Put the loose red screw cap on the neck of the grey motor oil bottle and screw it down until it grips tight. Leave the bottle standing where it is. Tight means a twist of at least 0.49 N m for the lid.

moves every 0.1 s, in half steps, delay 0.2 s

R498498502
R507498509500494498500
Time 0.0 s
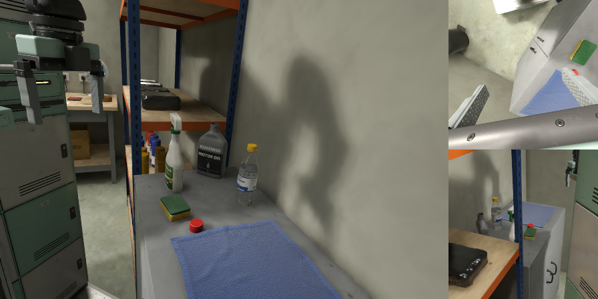C520 R432530357500600500536500593110e367418372

R518498520502484496500
R533498533503472492500
R545496542503462490500
R556496551505454488500
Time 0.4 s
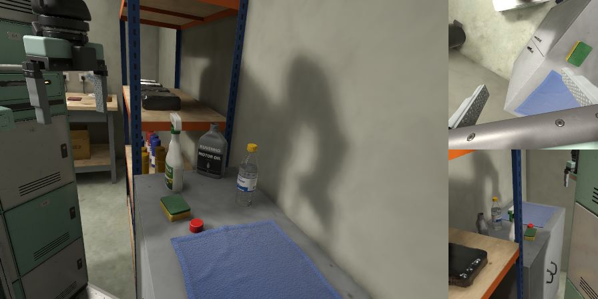C520 R434530359502600501529498596110e368418373

R560496555507450487500
R563496558507446485500
R563494560505446484500
R561494559505448484500
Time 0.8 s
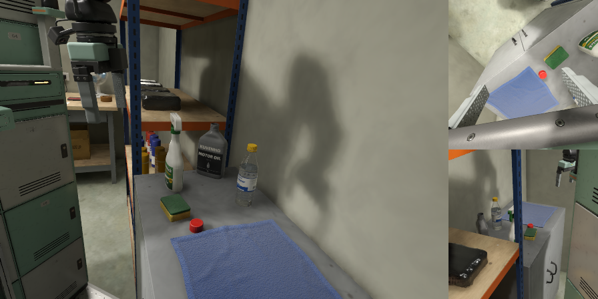C520 R446529370509599507496494600110e372419373

R561494559507448485500
R561494557507446485500
R561494557505448486500
R561494559505448486500
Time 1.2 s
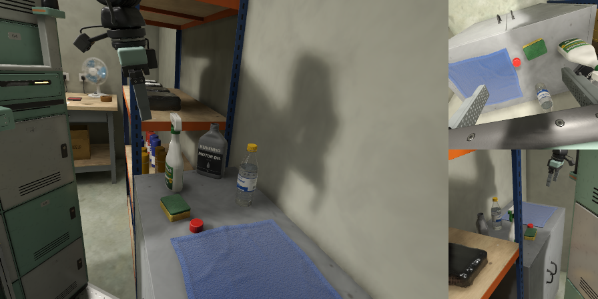C520 R460528381516598516458492590110e380421372

R559494559505448484500
R557496557507448485500
R554496555507452487500
R544496546505460488500
